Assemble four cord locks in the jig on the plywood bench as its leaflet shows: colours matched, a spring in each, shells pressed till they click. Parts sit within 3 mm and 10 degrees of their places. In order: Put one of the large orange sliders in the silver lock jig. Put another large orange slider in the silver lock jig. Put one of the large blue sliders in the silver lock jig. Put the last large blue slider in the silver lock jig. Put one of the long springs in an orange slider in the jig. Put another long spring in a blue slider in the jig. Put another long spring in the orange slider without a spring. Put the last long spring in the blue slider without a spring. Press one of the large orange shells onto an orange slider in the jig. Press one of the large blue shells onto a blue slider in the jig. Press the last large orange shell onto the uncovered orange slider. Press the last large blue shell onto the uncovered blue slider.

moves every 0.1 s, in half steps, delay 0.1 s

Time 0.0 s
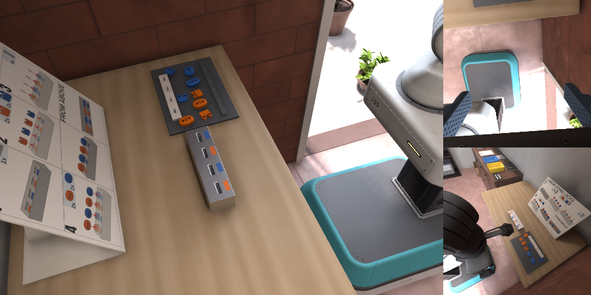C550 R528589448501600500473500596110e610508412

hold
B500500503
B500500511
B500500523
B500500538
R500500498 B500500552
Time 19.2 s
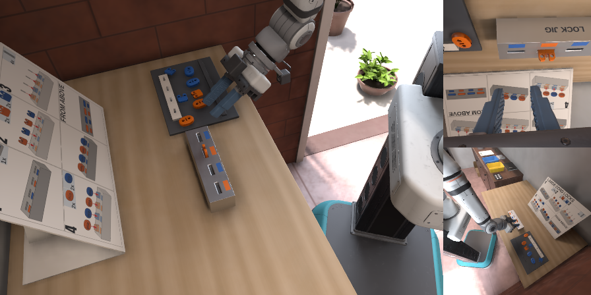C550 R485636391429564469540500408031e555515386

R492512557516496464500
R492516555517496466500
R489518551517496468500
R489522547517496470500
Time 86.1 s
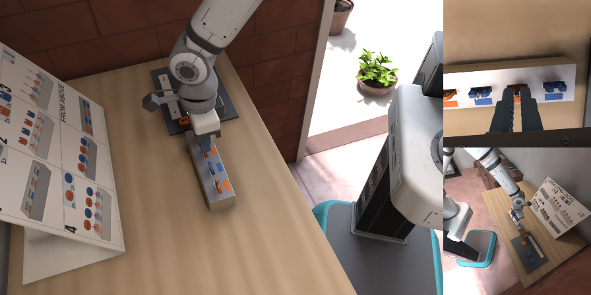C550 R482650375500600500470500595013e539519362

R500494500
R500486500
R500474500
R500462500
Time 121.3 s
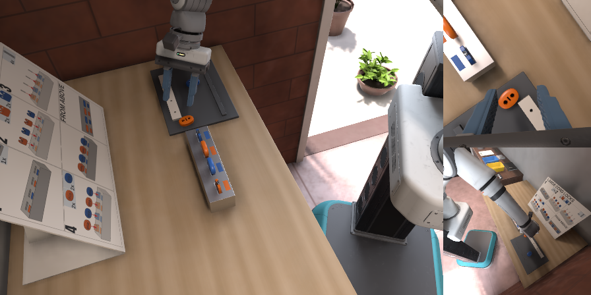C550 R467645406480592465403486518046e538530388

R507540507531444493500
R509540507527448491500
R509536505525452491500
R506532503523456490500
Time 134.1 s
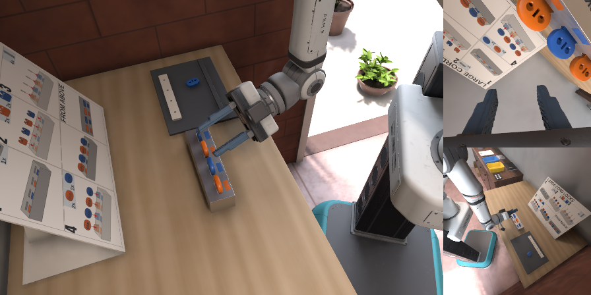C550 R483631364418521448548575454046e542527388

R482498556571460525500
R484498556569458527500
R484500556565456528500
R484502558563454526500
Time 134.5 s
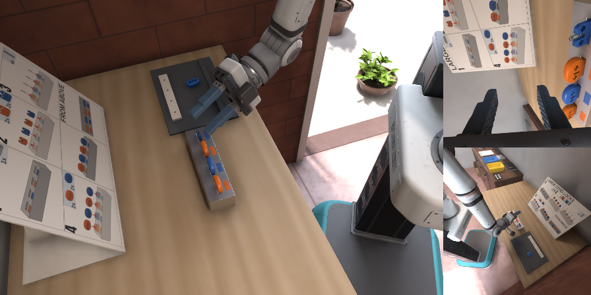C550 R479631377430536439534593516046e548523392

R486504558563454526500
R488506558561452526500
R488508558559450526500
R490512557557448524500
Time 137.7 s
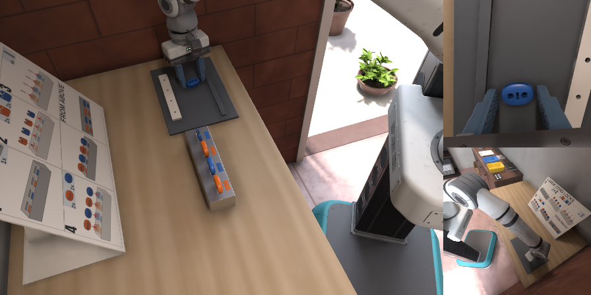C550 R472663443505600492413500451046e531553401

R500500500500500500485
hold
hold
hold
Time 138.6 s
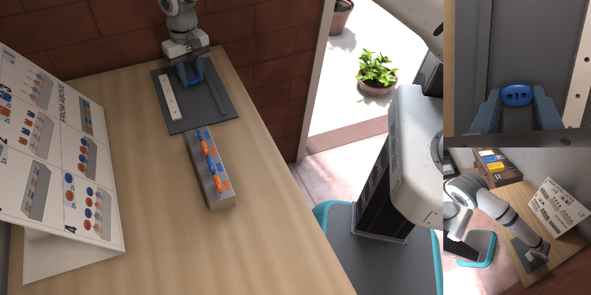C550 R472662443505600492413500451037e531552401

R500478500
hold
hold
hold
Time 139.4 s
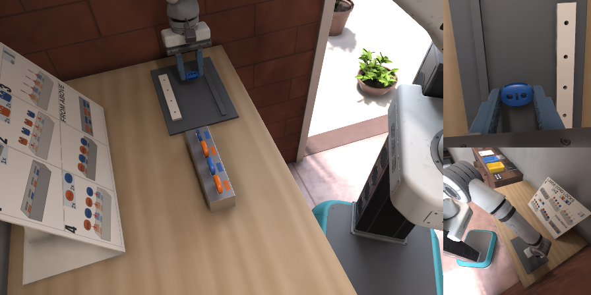C550 R472653439500599486404496474037e534546400

R503470455472580499500
R503472455472578499500
R504478457470576497500
R502480460467574495500
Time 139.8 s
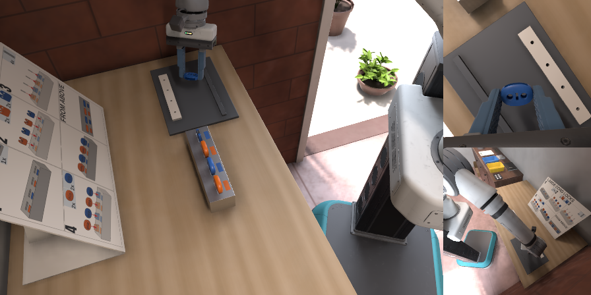C550 R473647430488595470404497529037e538539399

R502482462463574494500
R500482462461574492500
R500484462461572488500
R502484462458570486500
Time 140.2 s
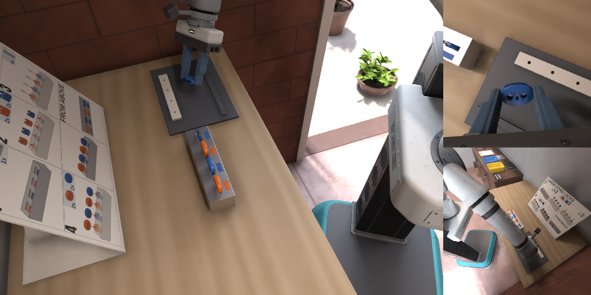C550 R473643422473586457432515572037e543534399

R502484462456568486500
R502484462454566487500
R502484462452564485500
R502484464450562483500
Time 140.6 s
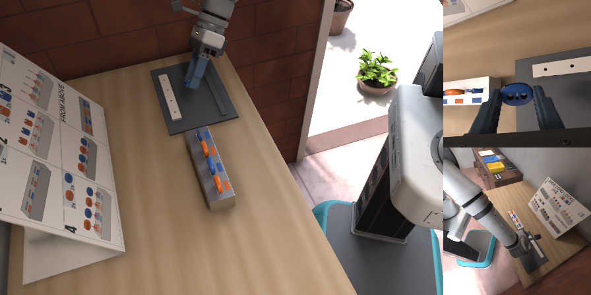C550 R474640414459575449474544586037e546531399

R503484466446560481500
R503486466444560482500
R502486464444558482500
R502484462442554482500
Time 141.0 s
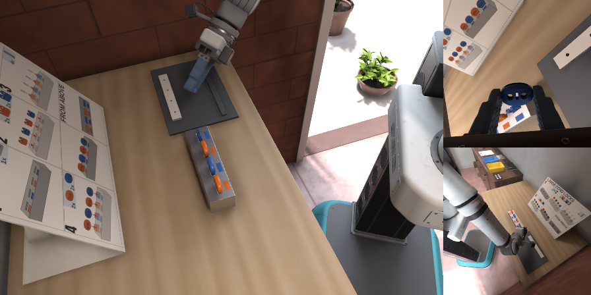C550 R474637407444561444516574565037e548529400

R502484464440552480500
R503486466436550480500
R504488465436548480500
R504490465434546481500
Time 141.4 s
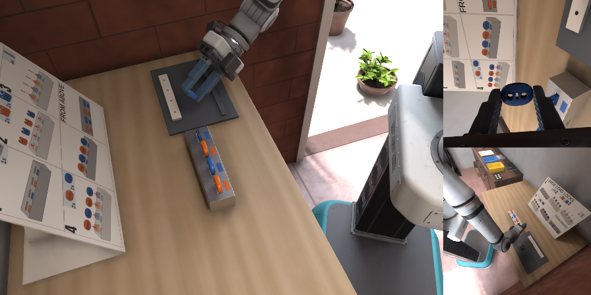C550 R475634399431546444544588518037e549527399

R504492465432544481500
R504496465430542481500
R505500467428540481500
R505504469428538483500
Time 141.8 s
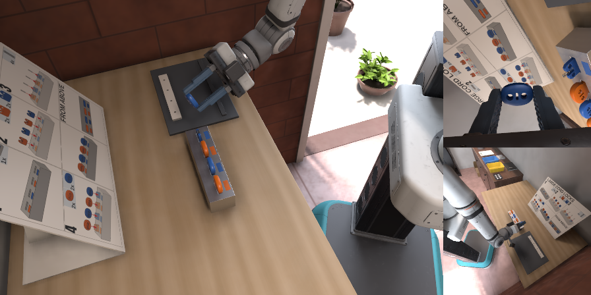C550 R475633392420530449553576462037e548528399

R505510473428536483500
R506518477428534485500
R504528483432532487500
R503538490436530488500
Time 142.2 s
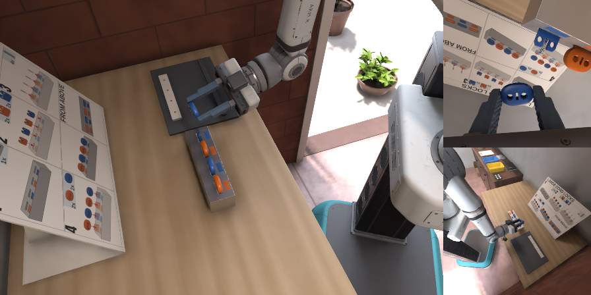C550 R476635387410517459544539419037e543533399

R501540494443526490500
R502536496449522491500
R502522498469514495500
hold
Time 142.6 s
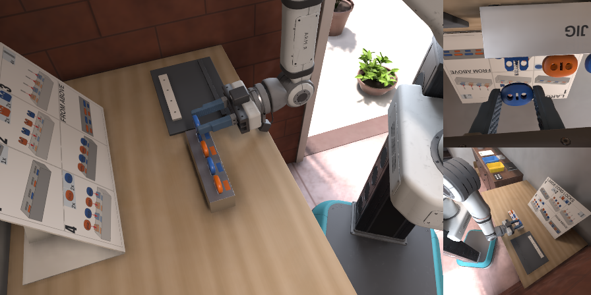C550 R477643386405510470530501405037e536544401

hold
R500500500500500500500
hold
R500502500
R502504500
R502504500502502502500
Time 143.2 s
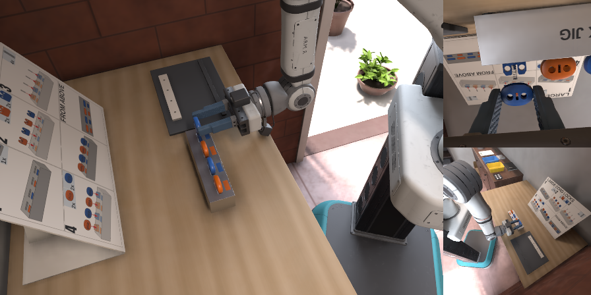C550 R477643386405509471529499404037e535545401

hold
hold
hold
R500504500
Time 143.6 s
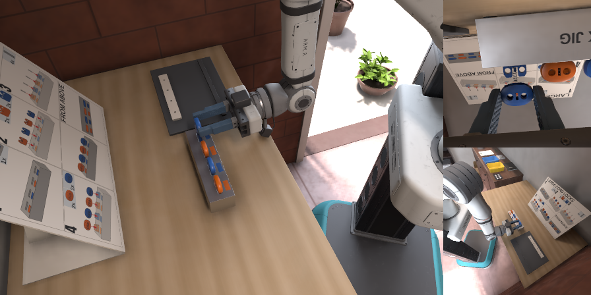C550 R477644386404509472528500404037e534546401

R500506500
R500510500
R500510500
R500512500
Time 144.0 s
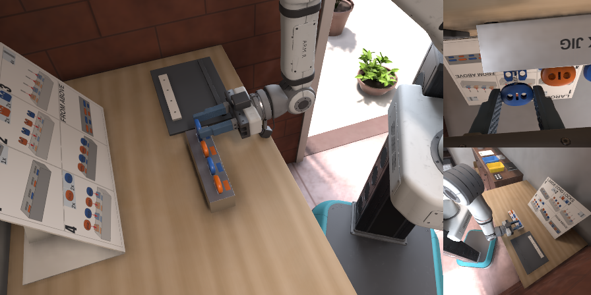C550 R477645386404509472528500404037e534547401

R500510500
R500508498
hold
hold
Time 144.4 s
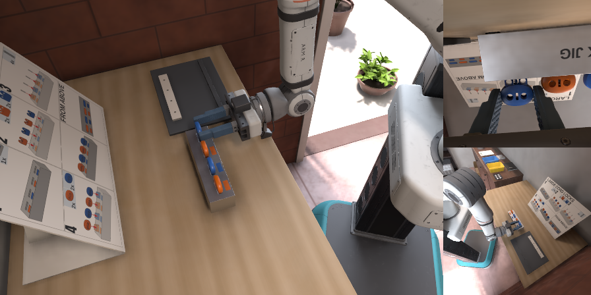C550 R477647386404508472528500404037e533549402

hold
R500506500
R500514500
R500518500
R500514500
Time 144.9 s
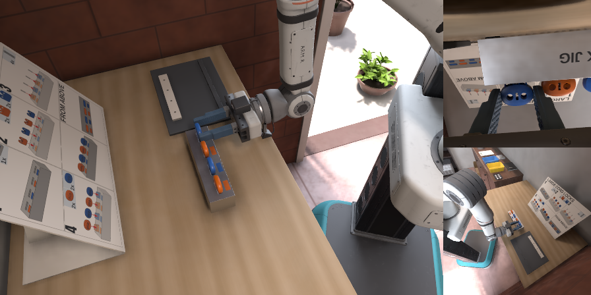C550 R477649386404508472528500404037e533551402

R500510500
R500508500
hold
hold
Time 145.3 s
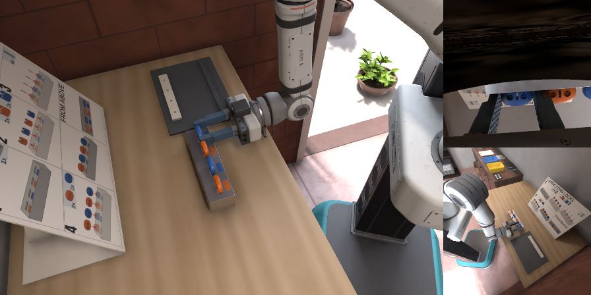C550 R477650386404508472528500404037e532553403

R500502500
R500498500
R500496500
R500494500
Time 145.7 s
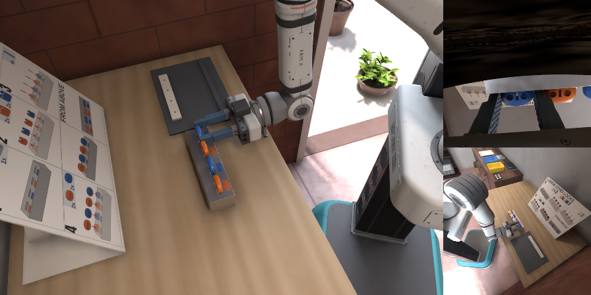C550 R477650386404508472528500404037e532553403

R500494500
hold
hold
hold
R500504500
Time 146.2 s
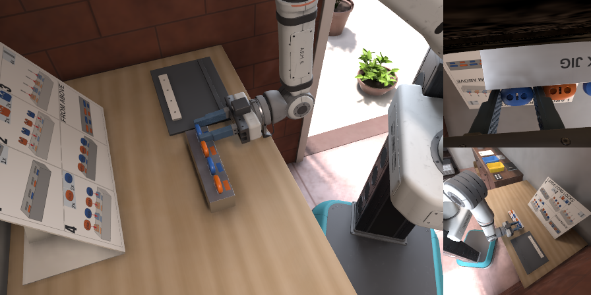C550 R477649386404509472528500404037e532551402

R500506500
R500506500
R498502502500500500510
R500500502500500500503
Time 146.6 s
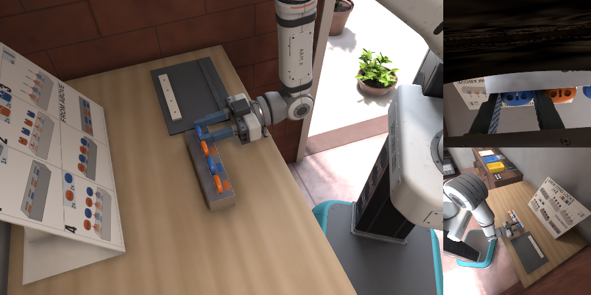C550 R477650386404508472528500404037e532552403

hold
R500494500
R500488496
R500478498
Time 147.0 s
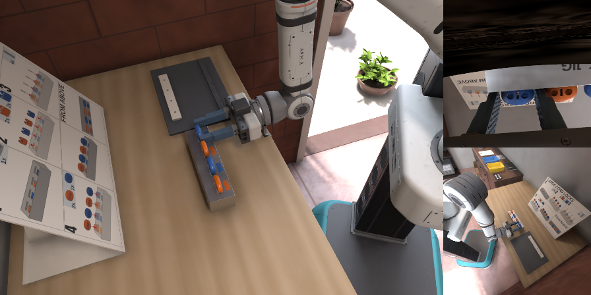C550 R477650386404508472528500404040e532552403

R502472500
R508462501
R516456500500500498500
R535452486501500494500
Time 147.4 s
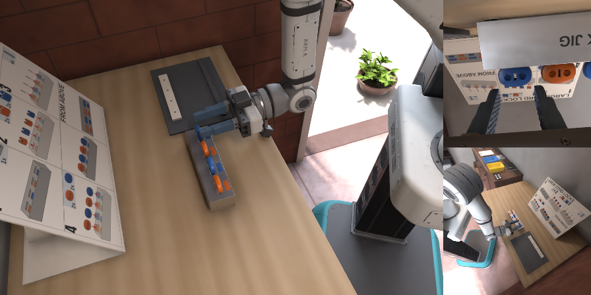C550 R478643386404509472528500404040e534547401

R551454469501500488540
R562474453502500484540
R563496449504498483540
R557512452507498485540
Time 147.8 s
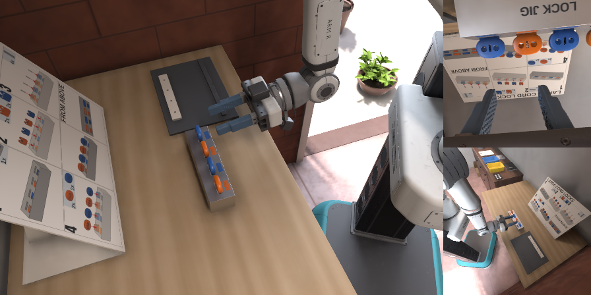C550 R490637378406519472528499404058e542533397

R546514461505498487540
R528512475503498492540
R509506491502498498534
R500500498500500500500
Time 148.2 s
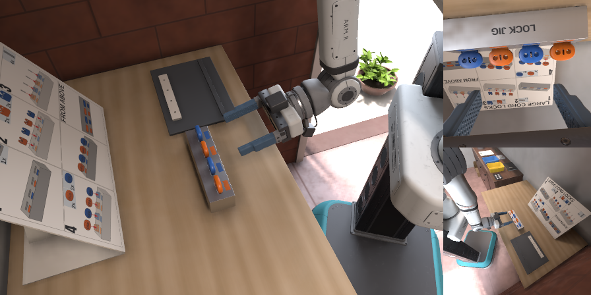C550 R496639373407525472529500404090e542532396

hold
hold
hold
hold
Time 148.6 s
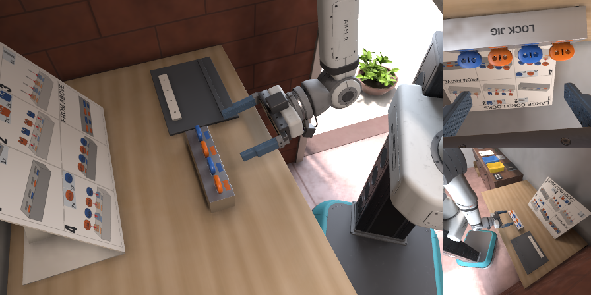C550 R496639373407525472529500404110e542532396

R500500500
hold
hold
hold
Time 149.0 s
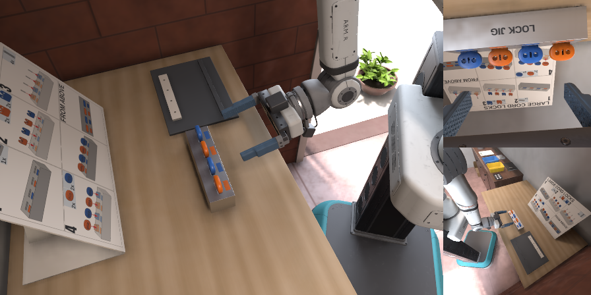C550 R496639373407525472529500404110e542532396

hold
hold
hold
hold
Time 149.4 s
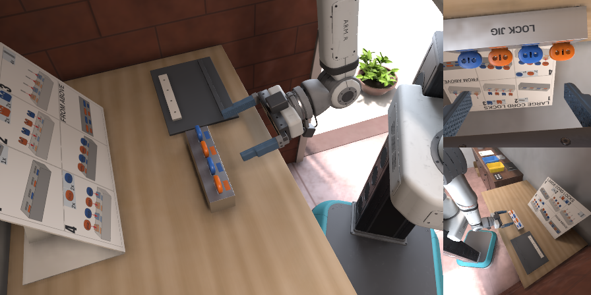C550 R496639373407525472529500404110e542532396

done
